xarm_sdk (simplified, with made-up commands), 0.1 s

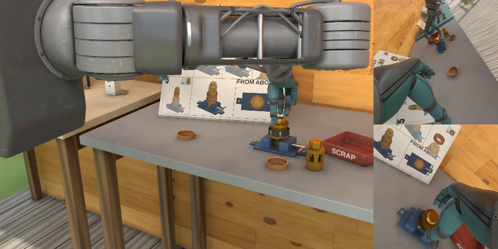R 649 -239 100, 1 0 -100, 100 8 1, 62, tips 15 8 124, 23 85 125, 6 85 125, -10 40 66. L 614 191 170, 0 -1 -100, -29 96 -1, 96, tips 15 12 123, 21 -106 124, 4 -106 125, -13 -107 122. Base. Camera -390 -657 483, 77 53 -34, 56 -83 -4
right.set_servo_cartesian([648.7, -239.0, 99.7, 179.7, -0.1, 94.9])
right.set_gripper_position(546)
right.move_thumb(15.1, 8.4, 124.1)
right.move_index(23.4, 85.0, 125.0)
right.move_middle(5.9, 85.0, 125.1)
right.move_ring(-9.9, 40.3, 66.2)
left.set_servo_cartesian([613.9, 190.5, 169.9, -179.6, 0.0, -163.1])
left.set_gripper_position(850)
left.move_thumb(15.1, 12.0, 123.1)
left.move_index(21.1, -105.7, 124.2)
left.move_middle(4.0, -106.2, 125.3)
left.move_ring(-12.5, -106.9, 121.5)
base.move(0.0, 0.0, 0.0)

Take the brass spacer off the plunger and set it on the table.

right.set_servo_cartesian([647.7, -239.9, 85.7, 179.5, -0.1, 94.8])
right.set_gripper_position(440)
right.move_thumb(15.1, 17.4, 124.1)
right.move_index(23.4, 76.0, 125.0)
right.move_middle(5.9, 77.0, 125.1)
right.move_ring(-9.8, 40.3, 66.3)
left.set_servo_cartesian([613.7, 190.3, 169.6, -179.5, -0.1, -163.1])
base.move(0.1, 0.0, 0.0)
